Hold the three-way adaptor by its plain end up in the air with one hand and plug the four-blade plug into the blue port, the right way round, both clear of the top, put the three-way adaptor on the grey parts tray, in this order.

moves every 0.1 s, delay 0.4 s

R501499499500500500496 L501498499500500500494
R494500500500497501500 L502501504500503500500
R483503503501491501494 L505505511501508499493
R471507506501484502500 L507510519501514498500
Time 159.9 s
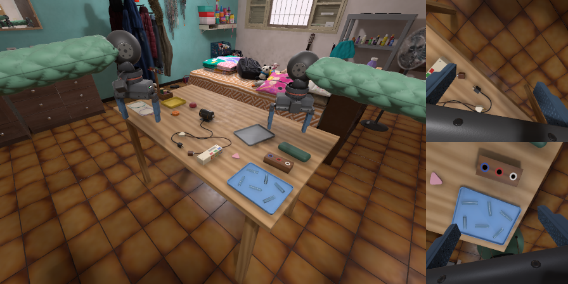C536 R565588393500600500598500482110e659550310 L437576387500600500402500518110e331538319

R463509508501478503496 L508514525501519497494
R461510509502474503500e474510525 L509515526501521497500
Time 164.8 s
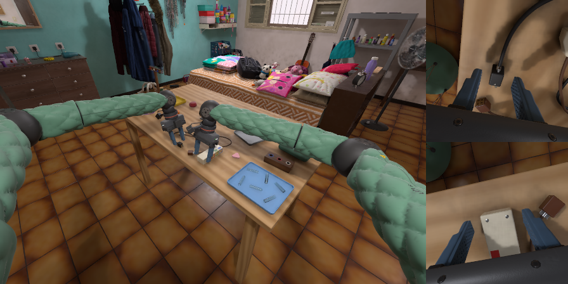C536 R485636406482596481428500569069e599583344 L455637436519597483566500576043e362564350

R501499499501500500460 L501498499500499500460
R501499499501500500460 L501498499500499500460
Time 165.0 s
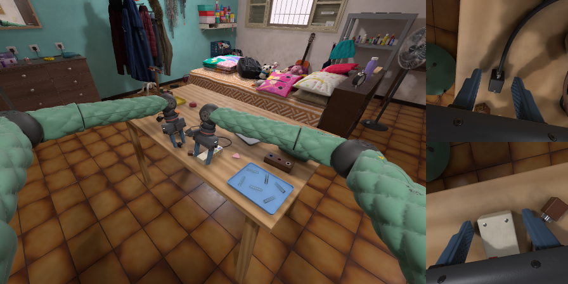C536 R485639406482596481428500569069e599584344 L455640436520597483566500576043e362566350

R500498499500500500460 L500498499501500500460
R500498499500500500460 L500498499501500500465
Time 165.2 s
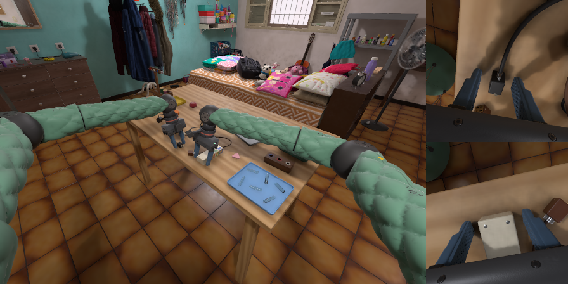C536 R485640406482596481428500569069e599585344 L455640436520597483565500576043e362566350

R501498499500500500460 L501498498500500500500
R501498499500500500490 L501498498
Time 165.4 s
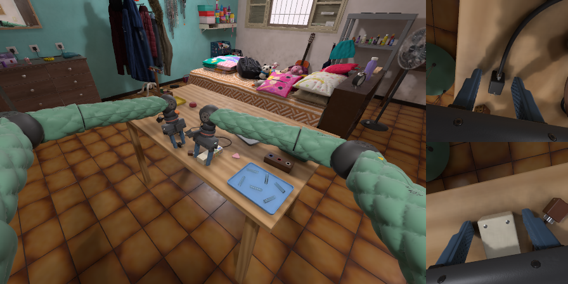C536 R485640406482597481428500569069e599585344 L455640436520597483565500576043e362566350

R501498499500500500490 L501498499
R500498499500500500490
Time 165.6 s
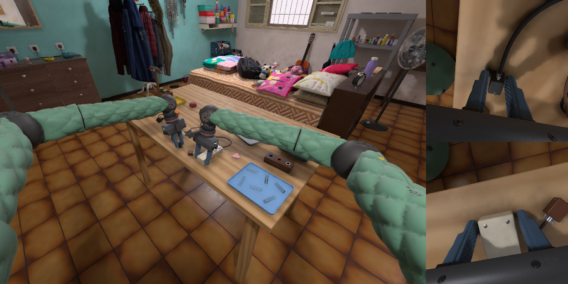C536 R485640406482597481428500569046e599585344 L455640436520597483565500576018e362566350

hold
hold
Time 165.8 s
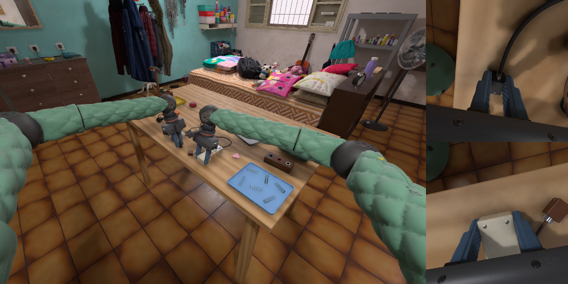C536 R485640406482597481428500569044e599585344 L455640436520597483565500576017e362566350

hold
hold
hold
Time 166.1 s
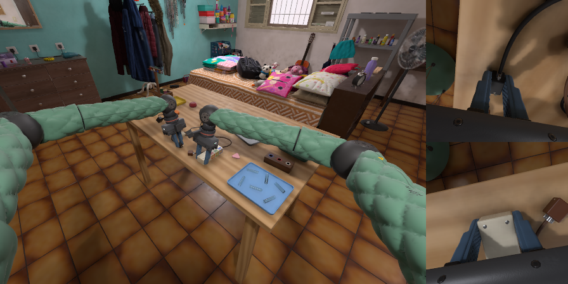C536 R485640406482597481428500569044e599585344 L455640436520597483565500576017e362566350

R502490500500501500500 L499494503
R502482503500502500500 L497488509
R503479506498507501500 L497481515501500500500
R503482508496512502500 L497477519502500500500
R504483511496516503500 L499472523506500500500
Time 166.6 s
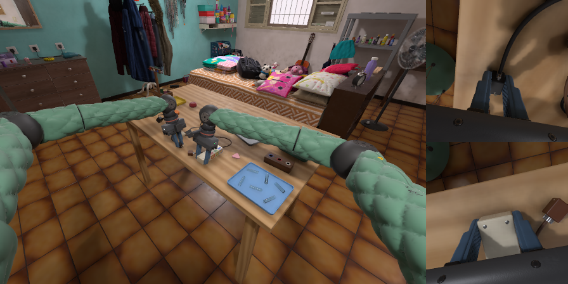C536 R485640406482597481428500569044e599585344 L455640436520597483565500576017e362566350

R504485512496517504500 L501471524511500499500e509490507
R505487513495518504500e498502500 L503473522513500499500
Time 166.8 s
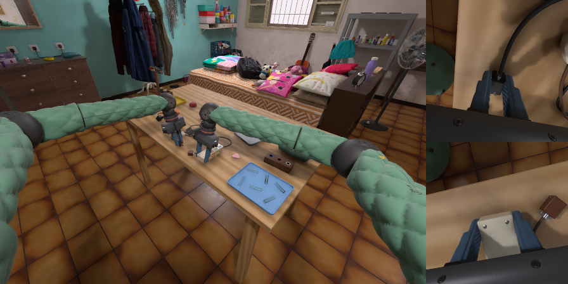C536 R485636407481596481429500570044e599583344 L454638438520597483565500576017e363565350

R505489513495518503500 L505476518514500499500
R505489515495517503500 L508479515514500499500
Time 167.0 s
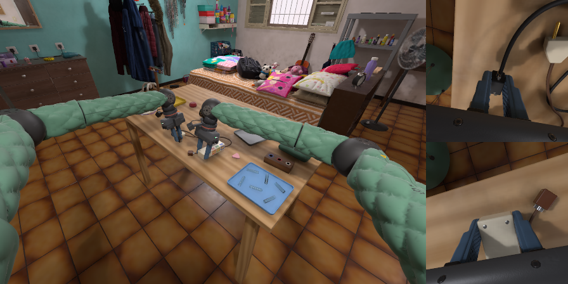C536 R486633409478596480435501576044e600583344 L453634442520597484565499576017e364564351

R505491515495517503500 L509482513514500499500
R505492515495517503500 L510483511514499499500
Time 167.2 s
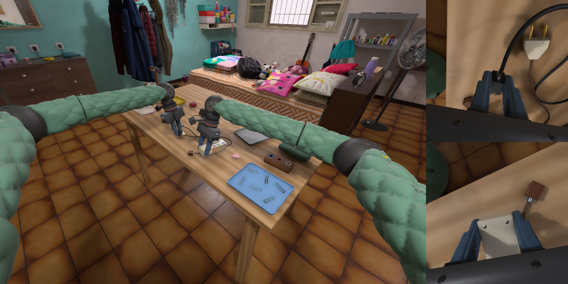C536 R486630411473594480445502584044e601583344 L453628447521598491565493576017e365561352

R506492516495518503500 L510485509514499499500
R506492517495518503500 L511486508514500499500
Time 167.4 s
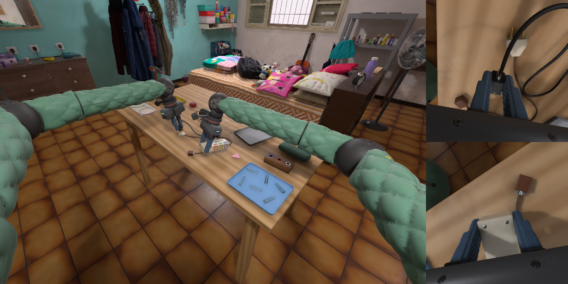C536 R487628415468593480457505590044e601583344 L454623452521598501565485575017e364559351

R506492516495517503500e495502501 L511487506513500499500
R506492517495517503500e495501501 L512487505513500499500
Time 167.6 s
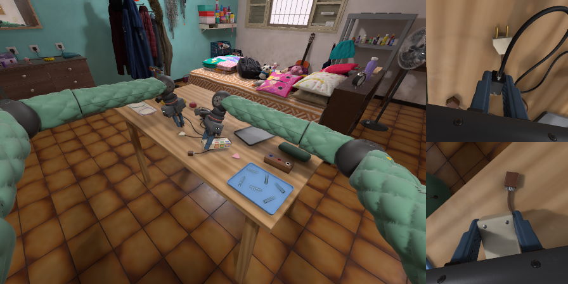C536 R488626418463591480469508595044e602583343 L456620455522597511565477572017e363558351

R506493517496517503500e495503501 L512488505513500499500
R506494518495518503500e493505501 L513489504514500499500
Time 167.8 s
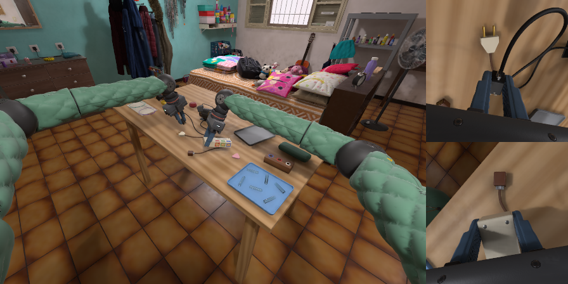C536 R489625422459589482482512598044e602584343 L458617457522595522564469570017e362557350

R506494518495518504500e494504501 L513490503513500499500
R506494518495518503500 L514490503513499499500
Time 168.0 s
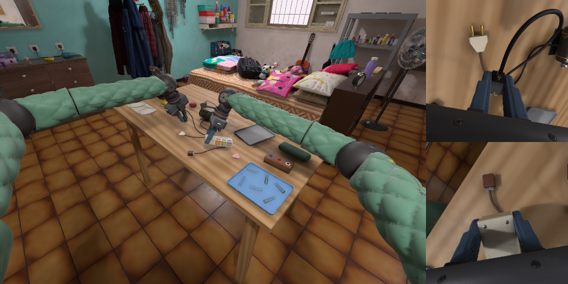C536 R490624426454588484495515599044e603584343 L460614459523592531564462567017e361557349

R507493519495518503500 L514491502514499499500
R507493519495517503500 L514491501514500499500
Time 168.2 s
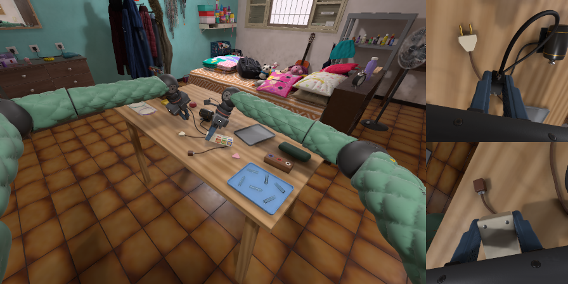C536 R491622430451586487508519598044e603584343 L463612461523589540564455562017e360556349

R508494519495517503500 L514491501514500499500
R507494519495517503500 L515491501514500499500
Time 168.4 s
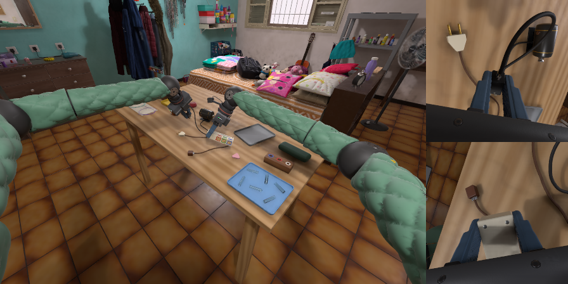C536 R492622434447584491520523595044e604584343 L466610462524584548563449558017e360556348

R508494521495518503500 L515492500514500499500
R508494521496518504500e491500503 L516493500514500499500e507510506
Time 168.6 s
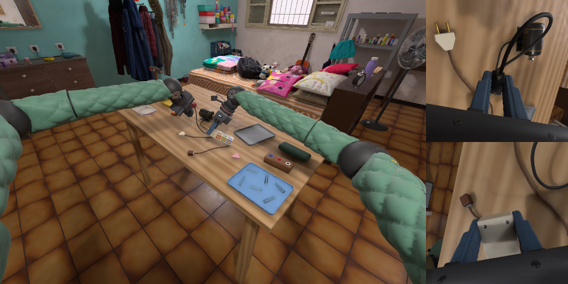C536 R493621439444583495532528590044e604584342 L469608463524579557563443553017e359557348

R508494520496518503500e491497504 L515493500513500499500
R509494521495518503500 L516493499514500499500
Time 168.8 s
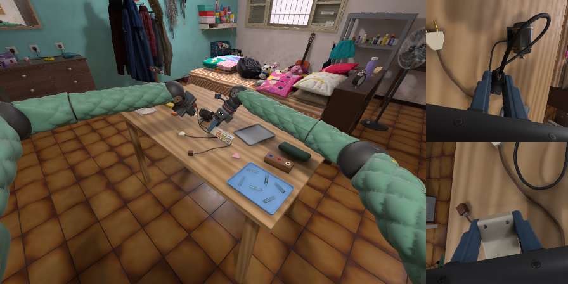C536 R495620443442581499543532584044e604585342 L471607463525572565562437547017e359558348

R509494522495518503500 L516494498514500499500
R509495523495518503500 L517494498514500499500
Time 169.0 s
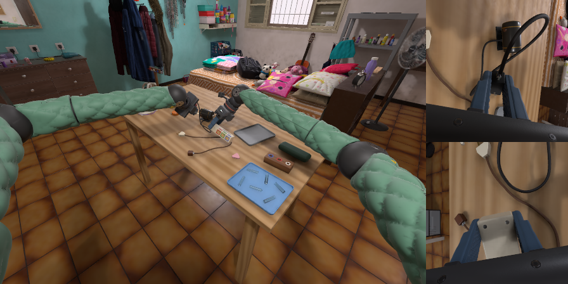C536 R496619448440580503553537576044e603585343 L475605463525565572562432540017e359560348

R509494522495517503500 L516494498514500499500
R511494523495517504500 L516495497514499499500
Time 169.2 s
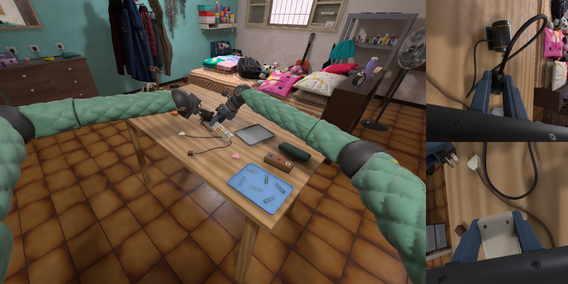C536 R498618453439578509562541567044e604584343 L478604464525558578562428533017e360561349

R511493524495518504500e482495507 L517496497514499499500
R511493525495518503500e479492508 L518497497514500499500
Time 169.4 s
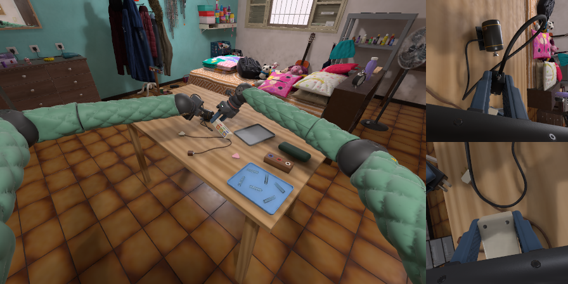C536 R500617458438577514569545557044e603583343 L481603464526549583561425525017e361565349

R511491526495518503500e475493509 L518498497514500499500
R512492527495517503500e472492509 L517498497513500499500
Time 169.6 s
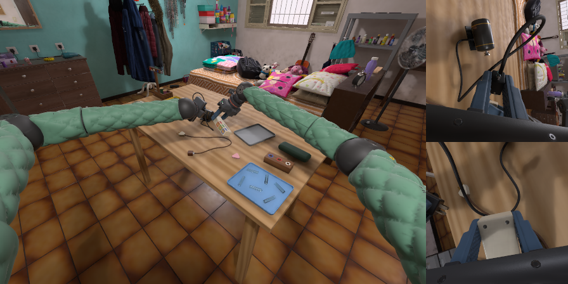C536 R501617463439577519575548546044e601582344 L484603464526540588561422518017e362569350

R513492527495516503500 L517500497512500499500
R511491523497512502500 L516501497510500499500
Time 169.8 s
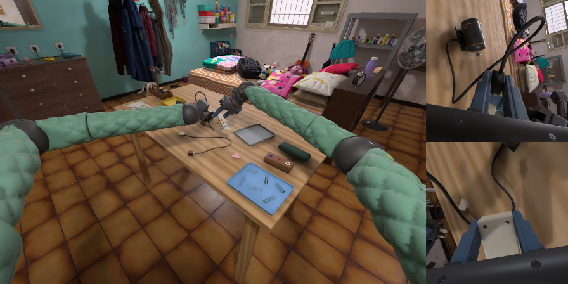C536 R504616469439576524578553533044e600581345 L488602463525531592560421510017e364573350

R509491518498508501500 L512502498507500499500
R506493511 L508501498
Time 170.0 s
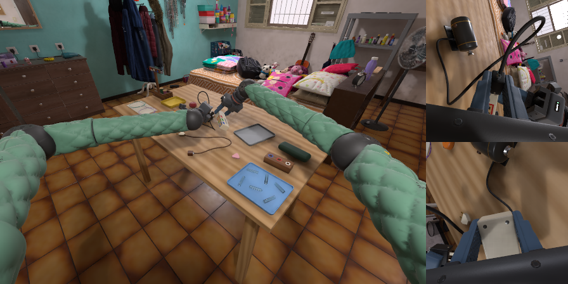C536 R506615475441575529581555520044e597579346 L492602463526522594559420502017e366578351

R503496504 L504500499
L502499499
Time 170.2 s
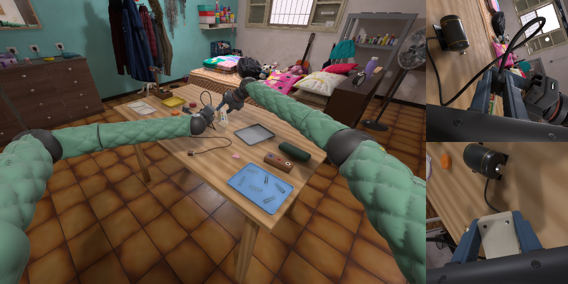C536 R508613481443575533581558508044e593576347 L495602462526513596559419495017e369582352

hold
hold
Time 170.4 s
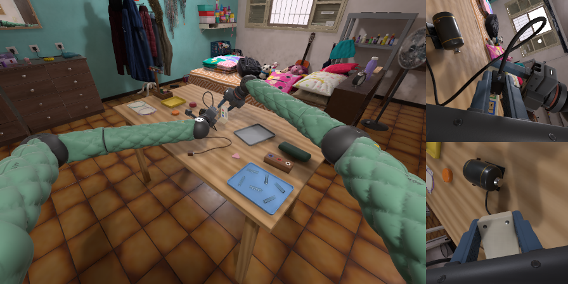C536 R510612486444575535581559502044e589574348 L498603462526508596558419491017e371586352

R501497498 L502499499500500501500
L505501499
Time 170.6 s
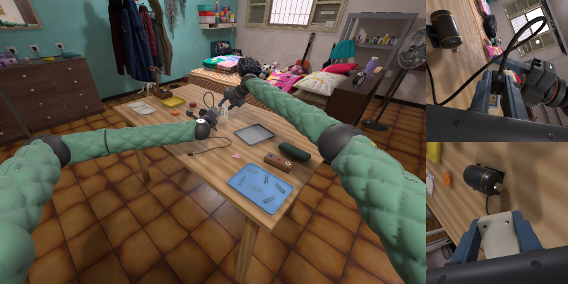C536 R511612487445576535581559501044e588574349 L499604462526507596558419490017e372586353

L507502499
L507502498
L505501498
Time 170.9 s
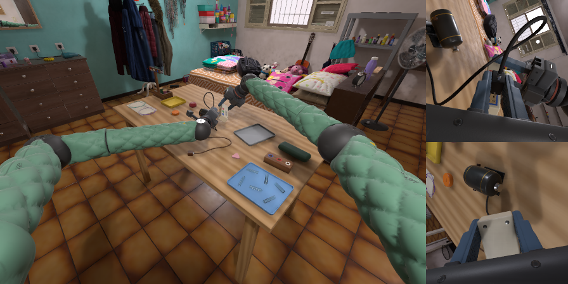C536 R511612487445575535581559501044e588574349 L499604462526507596558419490017e372586353

L504500499
L504500499
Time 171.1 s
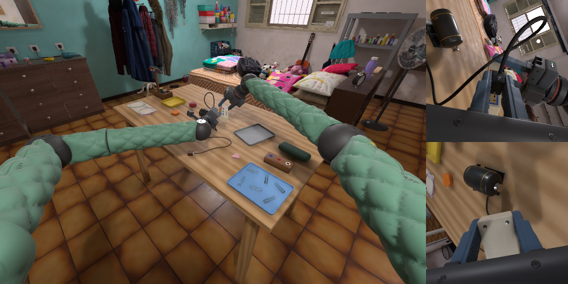C536 R511612487445575535581559501044e588574349 L500604462526507596559420490017e373586353

R500497498 L504501499e508502504
hold
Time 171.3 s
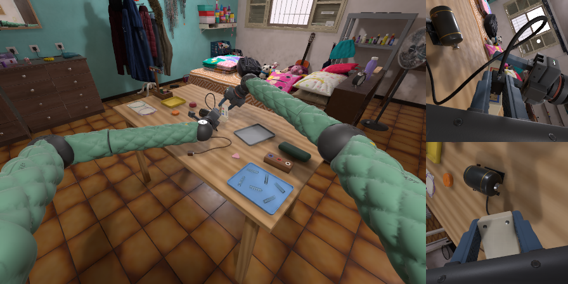C536 R511612487445575535581559501044e588574349 L501605462526507596559420490017e374587354

hold
hold
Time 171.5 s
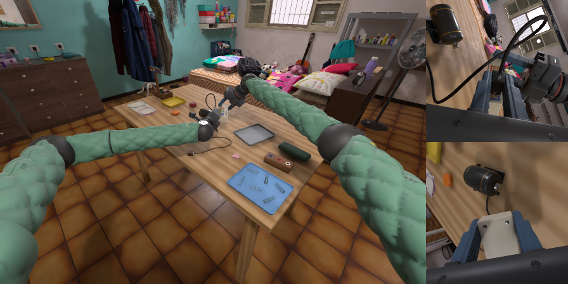C536 R511612488445575535581559501044e588574349 L502606462526507596559420490017e374587354

R498495497498503501500
R498494497496505502500 L503499499
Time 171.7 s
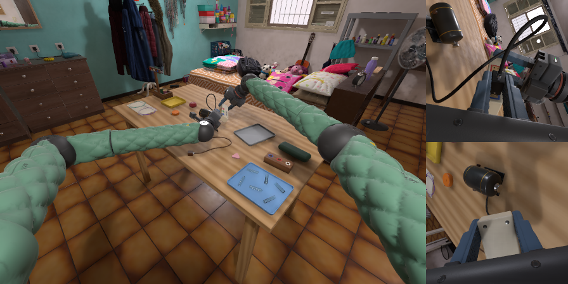C536 R511612488445575535581558502044e588574349 L502606462526507596559420490017e375587354

R497494498496505502500 L505501499500501496500
R496494498496505502500 L506503499499502493500
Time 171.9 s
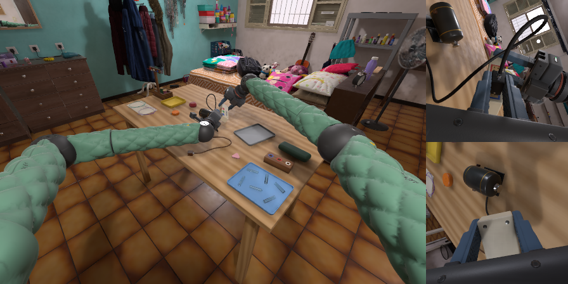C536 R511612488445575536581558502044e588574349 L502606462526507596559420490017e375587354

L506503499497505499500
R495494497497504503500 L507501499496507507500
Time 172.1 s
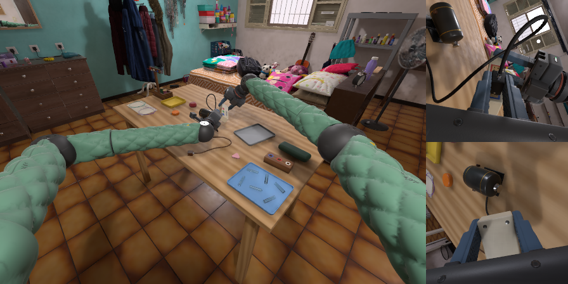C536 R511612488445576536581558501044e588574349 L502606462526507596559420490017e375587354

R496493497497504503500 L507499499499502510500
R496494497497504502500 L507499498504495509500
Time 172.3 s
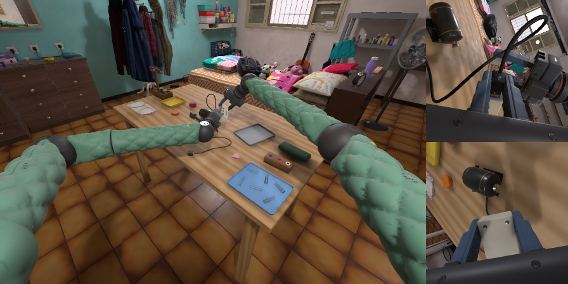C536 R511612488446576536581559499044e587573349 L502606462526506596557418490017e375588354

L506501497506492501500
L504502498505494493500
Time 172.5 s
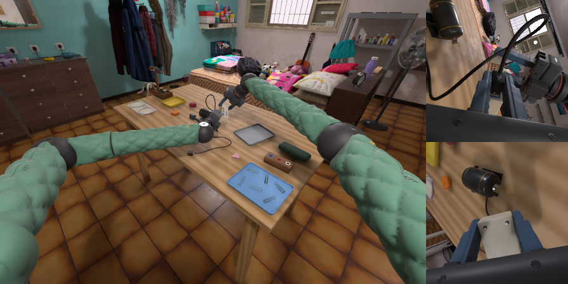C536 R511612488446576535581558498044e587573349 L503607462528507596555417490017e374588353

R496495497497505501500 L503502499500500490500
R496494497497505502500 L504501501495506491500e500503499
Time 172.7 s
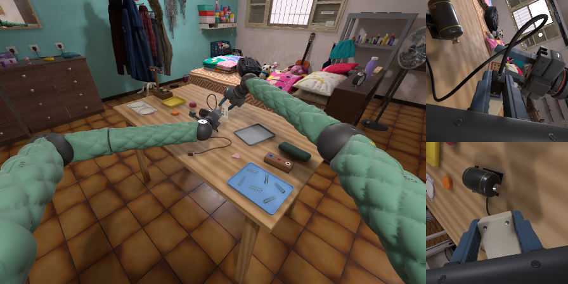C536 R511612488445576535581559497044e587574349 L503606462529510595561421490017e374585354

L506500501494509499500
R495494496 L507499500495508508500
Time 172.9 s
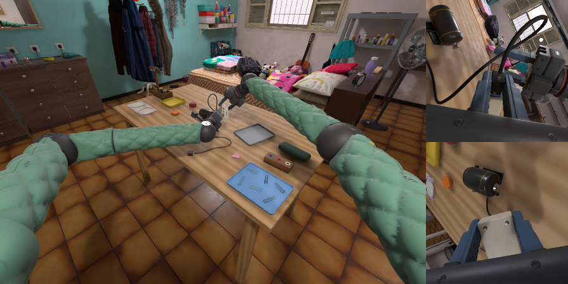C536 R511611488445576535580559497045e587573349 L503606462523506597563423490017e377587355

L507499499499502511500
L506499498504496509500
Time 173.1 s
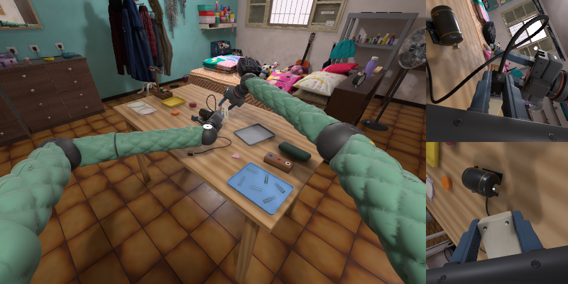C536 R511612488446576535581559496045e587573349 L503607462522503598557418490017e377591354

L505501498506493501500
R497496498 L504502499505493494500
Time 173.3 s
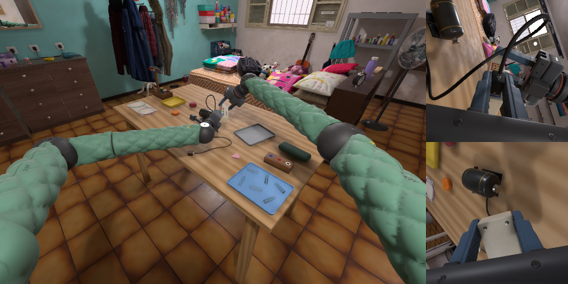C536 R511612488446576535581559495045e587573349 L503607462528507596555417490017e375588354

L504501500501499491500
R496495497 L504501501496506493500
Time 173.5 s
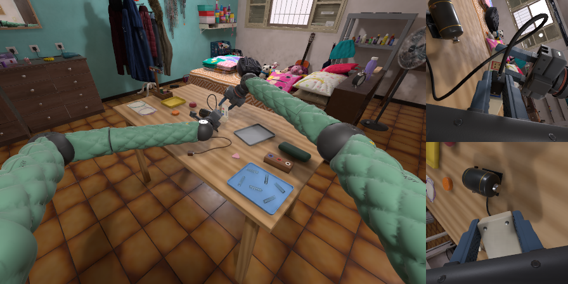C536 R511611488446576535580559495045e587573349 L503607462528510595561422490017e375585355

R495494496 L504499500494508499500
L506499499496506505500e502486505
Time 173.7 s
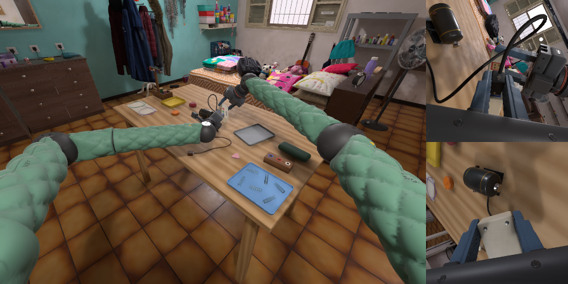C536 R511611488445576535580560496045e587574349 L503607462523507597563423490017e377587355

L506499499500502506500e508490507
L505499499502498505500e512502506
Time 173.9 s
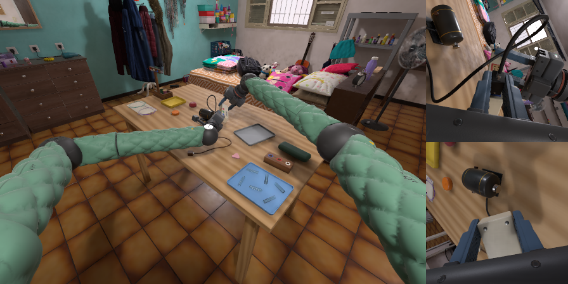C536 R511612488446576536580559495045e587573349 L503607462521503598558419490017e378590355

L505500499502498501500
R496495497 L504500499501499498500
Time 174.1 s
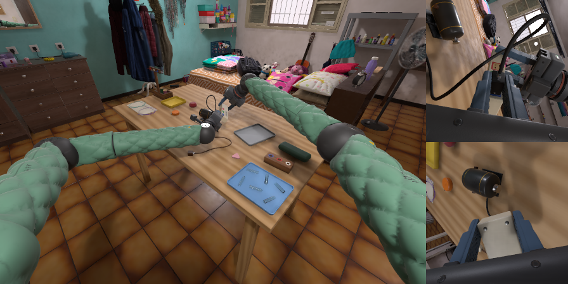C536 R511612488446576535580559495045e587573349 L503607462527507596556418490017e376589354

L504500500500501498500
L504499500
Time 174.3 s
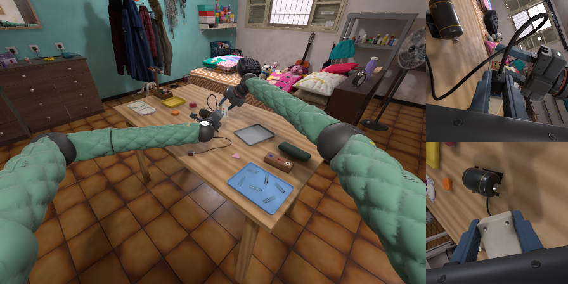C536 R511611488446576535580560495045e587573349 L504607462527508596559420490017e376585355

R498496497499500501500 L503498499
R499497497501498500500 L502498499
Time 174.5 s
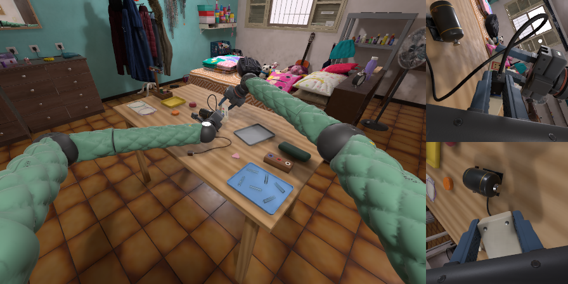C536 R511611488445576535580560495045e587574349 L504607462525507597560421491017e376586355

R501498497502497499500 L500497499
R501498497502498499500 L500496499501500500500
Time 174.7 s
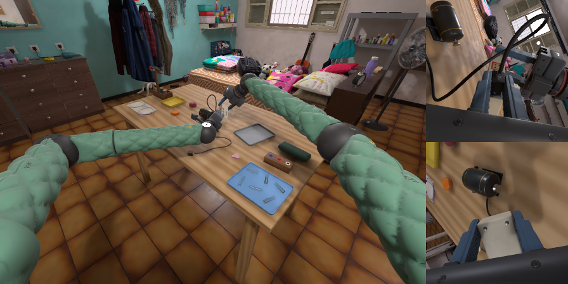C536 R511611488446576536580559495045e587573349 L504607462525506597559420490017e376587355

R501498498501499500500 L500497499
hold
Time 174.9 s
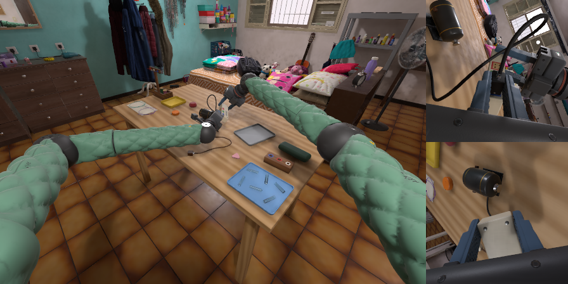C536 R511611488446576535580559496045e587573349 L504607462525507597559420490017e376587355

L500497499
hold
